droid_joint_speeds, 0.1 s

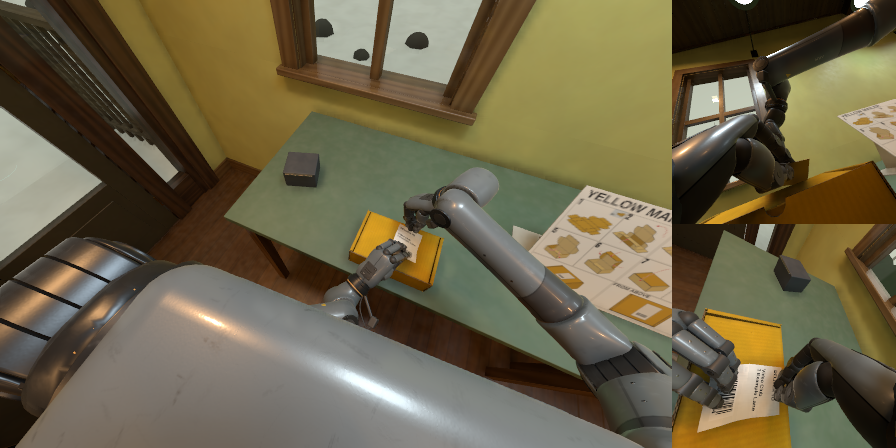R joints 29 41 -48 115 45 -77 9, 484 -75 123, -16 -20 -97, 59 76 -26, 0, tips 17 42 124, 24 54 125, 6 52 125, -13 52 121. L joints -11 24 -61 106 54 41 -41, 397 -66 108, 75 -55 -36, -42 3 -91, 0, tips 16 -39 123, 24 -50 125, 6 -54 124, -13 -52 120. Torso joints 728. Base. Head 21 60. Camera 112 24 686, 46 18 -87, 36 -93 0

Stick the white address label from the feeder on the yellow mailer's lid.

[-0.04, -0.01, -0.03, -0.05, -0.05, 0.08, -0.03, 1.00, -0.005, -0.014, 0.003, 0.000, 0.009, 0.004, 0.000, 0.000, 0.000, 0.000, 0.000, 0.000, -0.14, -0.19, 0.01, -0.05, -0.01, 0.10, -0.22, 0.99, 0.000, 0.000, 0.000, 0.000, 0.000, 0.000, 0.000, 0.000, 0.000, 0.000, 0.000, 0.000, 0.000, 0.000, 0.000, 0.00, 0.00, 0.00]
